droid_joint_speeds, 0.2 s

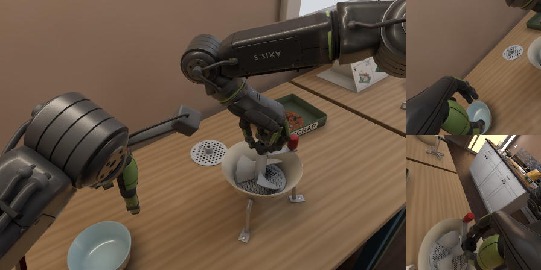R joints 123 5 -130 64 -48 115 -6, 480 -143 200, 0 -2 -100, -68 -73 2, 21, tips 16 27 124, 24 63 126, 6 64 126, -10 43 56, -22 41 51. L joints 107 46 -79 111 79 -85 54, 481 139 247, 0 -1 -100, -98 21 0, 40, tips 15 -19 125, 24 -74 125, 6 -74 125, -10 -40 66, -21 -40 59. Torso joints 283. Base. Camera 161 183 590, 67 -39 -62, -55 -83 -7

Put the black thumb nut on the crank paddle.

[0.05, 0.02, 0.06, 0.17, -0.22, -0.06, -0.32, 0.76, 0.000, -0.061, 0.011, 0.009, 0.041, 0.010, 0.000, 0.046, 0.015, 0.000, 0.000, 0.000, 0.000, 0.000, 0.000, 0.00, 0.00, 0.00, 0.00, 0.00, 0.00, 0.00, 0.58, 0.000, 0.000, 0.000, 0.000, 0.000, 0.000, 0.000, 0.000, 0.000, 0.000, 0.000, 0.000, 0.000, 0.000, 0.000, 0.000, 0.000, 0.000, 0.00]
